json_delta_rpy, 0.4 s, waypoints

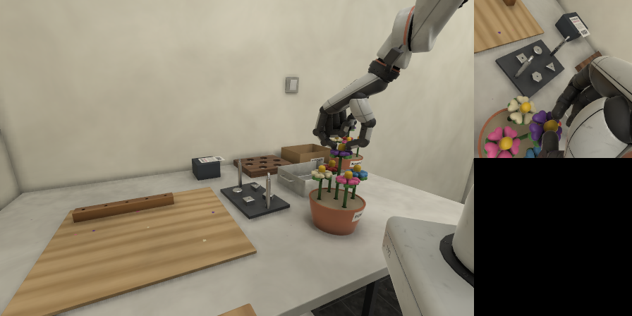R 251 -335 223, -9 0 -100, 92 -37 -8, 8, tips 24 45 154, 25 88 157, 9 61 103, -14 58 89, -31 56 81. Base. Camera 290 298 365, 37 -89 -27, -92 -38 -1

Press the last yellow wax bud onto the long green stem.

{"arm": {"position": {"x": -0.1, "y": -0.3, "z": 3.2}, "thumb": {"thumb_x": 0.0, "thumb_y": 0.2, "thumb_z": 0.0}, "index": {"index_x": -0.1, "index_y": -0.2, "index_z": 0.0}, "middle": {"middle_x": -0.1, "middle_y": 0.7, "middle_z": 1.7}, "ring": {"ring_x": 0.0, "ring_y": -0.1, "ring_z": 3.9}, "little": {"little_x": 1.2, "little_y": -0.3, "little_z": 3.4}}, "base": {"forward": -0.2, "left": 0.1, "turn_left": 0.0}}
